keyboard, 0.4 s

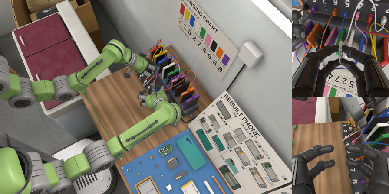R 0 994 479, -29 67 68, 91 -2 41, 24, tips 18 -20 131, 18 20 130, -18 20 130, -18 -20 131. L 27 965 582, 67 74 9, -44 30 85, 1, tips 18 8 145, 18 -9 146, -18 -2 146, -18 7 147. Base. Camera 1172, -1 91 42, 100 2 0

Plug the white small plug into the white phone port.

R> d13 f7 w18 i11 e7 j3 L> d42 r8 w32 i13 q2 j6 x1
